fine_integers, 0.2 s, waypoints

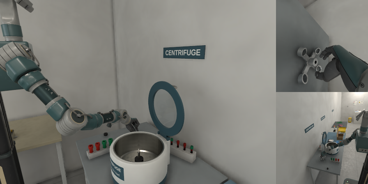R 632 -104 69, 43 -26 -86, 51 86 -1, 50, tips 15 14 124, 24 79 126, 6 80 125, -10 40 66, -21 39 59. Base. Camera 190 -966 605, 46 85 -25, 88 -48 -3
63182,-10365,6948,6884,25369,-1979,5019,1484,1415,12404,2400,7910,12553,620,7957,12512,-975,4017,6620,-2109,3879,5941,0,0,0

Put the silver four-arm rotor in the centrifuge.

63410,-9860,5272,6875,25367,-1986,5002,1494,1418,12406,2397,7918,12551,616,7964,12508,-991,4015,6565,-2086,3881,5942,-6,-5,1
